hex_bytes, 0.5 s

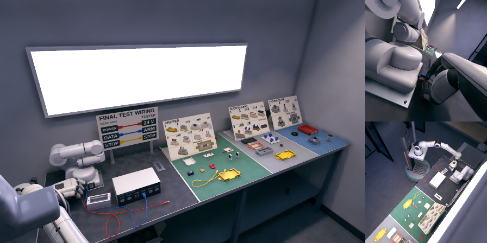R -568 899 903, 28 87 40, 81 -44 38, 0, tips 24 55 155, 26 81 157, 9 64 88, -15 62 79, -31 60 72. Base. Camera 921, 1 42 91, 100 -2 0

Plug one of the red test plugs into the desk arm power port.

81F7FD80D80680880FFFA80C85B7CC8197AF7CA80080080F800800800800800800800800800
